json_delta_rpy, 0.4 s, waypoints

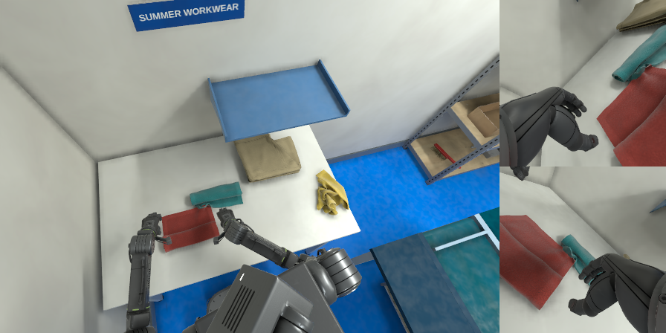R 432 -42 84, 4 6 -100, 100 -6 3, 37, tips 13 16 104, 17 65 105, 3 66 105, -11 68 102, -23 69 92. L 521 204 125, 7 -3 -100, -96 28 -7, 42, tips 13 -12 105, 18 -66 105, 3 -67 105, -10 -67 102, -23 -69 92. Base. Camera 124 48 1214, 39 -25 -88, -45 -89 6

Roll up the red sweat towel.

{"right": {"position": {"x": -21.5, "y": 68.4, "z": -18.2}, "rotation": {"roll": 2.5, "pitch": -0.5, "yaw": 1.7}, "grip": 0.52, "thumb": {"thumb_x": 0.0, "thumb_y": -4.9, "thumb_z": 0.4}, "index": {"index_x": 0.0, "index_y": 1.8, "index_z": 0.1}, "middle": {"middle_x": 0.0, "middle_y": -0.6, "middle_z": -0.2}, "ring": {"ring_x": -0.1, "ring_y": 0.0, "ring_z": 0.0}, "little": {"little_x": -0.1, "little_y": -0.2, "little_z": -0.8}}, "left": {"position": {"x": -79.7, "y": -7.8, "z": -46.4}, "rotation": {"roll": -1.5, "pitch": 2.2, "yaw": -1.3}, "thumb": {"thumb_x": 0.0, "thumb_y": -0.1, "thumb_z": 0.0}, "index": {"index_x": 0.0, "index_y": 0.2, "index_z": 0.0}, "middle": {"middle_x": 0.1, "middle_y": -0.7, "middle_z": 0.1}, "ring": {"ring_x": 0.0, "ring_y": -0.1, "ring_z": 0.0}, "little": {"little_x": 0.4, "little_y": 0.3, "little_z": -0.1}}}
